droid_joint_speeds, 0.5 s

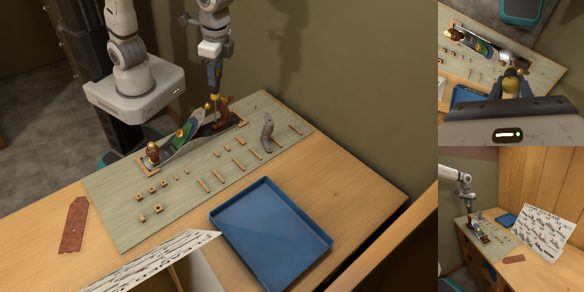R joints 7 6 101 0 72 -19, 501 -52 1033, 0 0 -100, -22 98 0, 31. Torso joints 367. Camera 893 -594 1510, -38 54 -75, 81 58 1

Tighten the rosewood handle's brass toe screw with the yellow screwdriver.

[0.01, -0.02, 0.03, 0.00, -0.01, -0.01, 0.80, 0.000]
